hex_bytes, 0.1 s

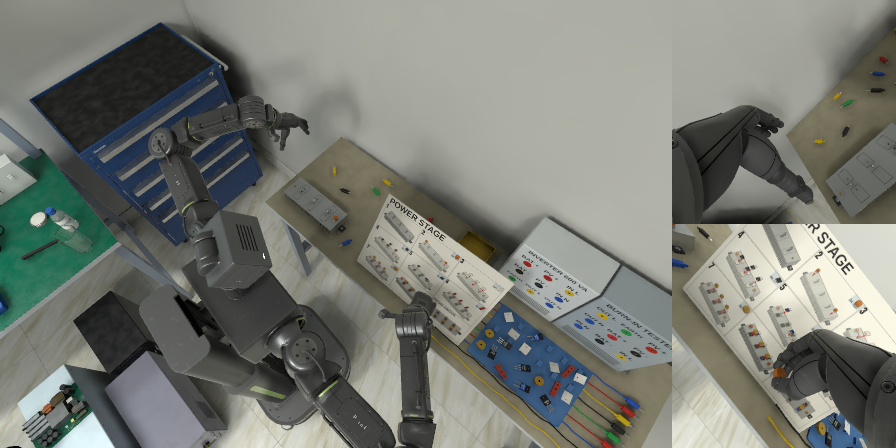R 160 1078 288, 0 100 0, 50 0 87, 7, tips 13 30 104, 21 50 105, 5 49 105, -9 36 47, -18 35 43. L -191 898 788, 0 100 0, -76 0 -64, 81, tips 13 10 103, 18 -89 104, 3 -90 105, -11 -90 102, -24 -88 86. Base. Camera 1211, -6 88 47, 100 7 0

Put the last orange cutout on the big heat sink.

800800800800800800FFF8008008008008008008008008008008008008008008007FC8028008008008000008008008008008008008008008008008008008008008007E49967E6
